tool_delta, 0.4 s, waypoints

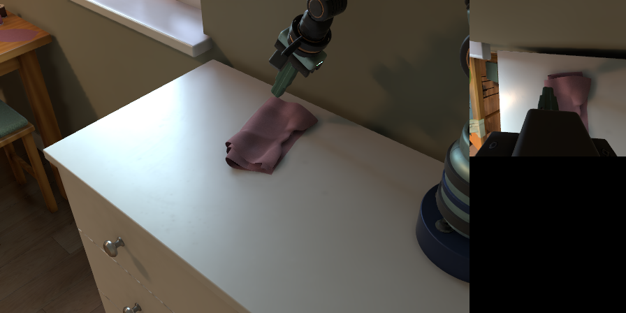R 55 560 890, -30 88 37, 64 47 -61, 0. Camera 1573, -3 63 78, 100 5 0

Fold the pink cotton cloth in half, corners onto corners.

R506503525500501514500
